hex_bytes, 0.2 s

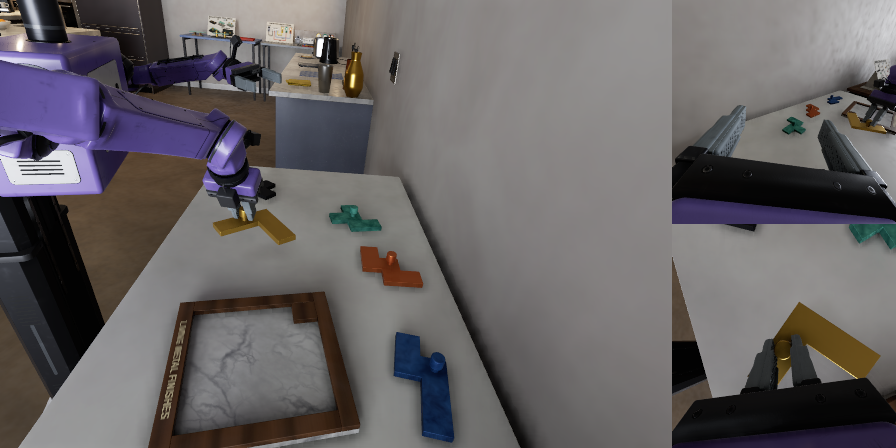R -160 374 648, 5 89 46, 99 1 -13, 21. L -193 195 1112, 81 7 -59, -59 15 -79, 94. Base. Camera 482, 5 51 86, 100 -9 0

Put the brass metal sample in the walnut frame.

7988A77CC79A8088E6FF7800800800800800800000800800800
